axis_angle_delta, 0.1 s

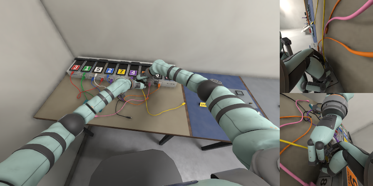R 614 -95 782, 9 4 -99, 28 96 6, 5, tips 16 27 90, 17 52 92, 6 38 52. L 600 -97 782, 70 -19 -69, 26 97 0, 0, tips 19 -37 85, 16 -48 88, 5 -38 53. Base. Head -9 46. Camera 144 -13 1332, 57 -10 -81, -15 -99 2

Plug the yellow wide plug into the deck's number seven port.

right position: 0.4 -0.1 -0.1; rotation: -0.09 0.61 -0.79 0.3; gripper: 0.0; thumb: 0.3 1.3 -0.6; index: 0.1 -1.5 -0.9; middle: 0.0 0.0 0.0
left position: 1.4 0.4 -0.1; rotation: 0.67 0.02 0.74 0.7; gripper: 0.0; thumb: -0.3 -0.4 0.0; index: 0.2 1.1 -0.2; middle: 0.0 0.0 0.0
base: 0.0 0.0 0.0
